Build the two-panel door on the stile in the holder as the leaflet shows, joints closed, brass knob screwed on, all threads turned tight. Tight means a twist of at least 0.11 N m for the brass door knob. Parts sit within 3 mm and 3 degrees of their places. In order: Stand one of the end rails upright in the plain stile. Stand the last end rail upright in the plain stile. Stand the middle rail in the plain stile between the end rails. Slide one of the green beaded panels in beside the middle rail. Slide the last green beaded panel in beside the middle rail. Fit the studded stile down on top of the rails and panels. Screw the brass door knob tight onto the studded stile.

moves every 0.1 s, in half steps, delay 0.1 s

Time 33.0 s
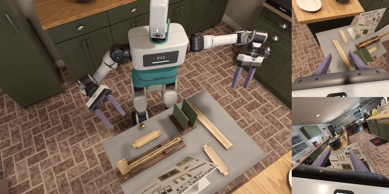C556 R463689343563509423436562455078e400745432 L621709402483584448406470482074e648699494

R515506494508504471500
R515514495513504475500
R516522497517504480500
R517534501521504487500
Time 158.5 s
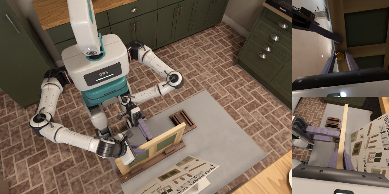C556 R488732326548584526548500412019e386679336 L499729336548501412489599495042e535701410

L500500500448500591500
L500500500448500593500e507560529
L500500500446500593500
L500500500446500591500
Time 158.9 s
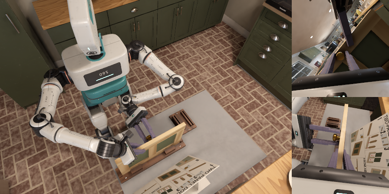C556 R488732326548584526548500412019e386679336 L499729336548501412430561462042e537715416

L500500500448500591500
L500500500448500593500e493552527
L500500500448500593500
L499500498448500593500
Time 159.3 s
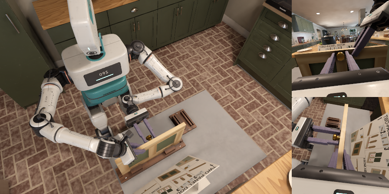C556 R488732326548584526548500412019e386679336 L499729336548501412413485452042e537727422

L499500498448500593500
L500500500448500591500e481548527
L500502500448498591500
L500500500448500593500
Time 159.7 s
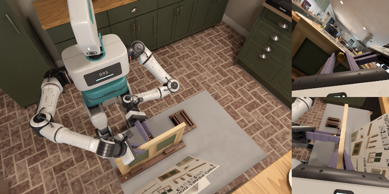C556 R488732326548584526548500412019e386679336 L499729336548501412449419472042e533739429

L500500500448500593500e473544529
L500500500446500593500
L499502498446500593500e468540526
L500502500448500593500
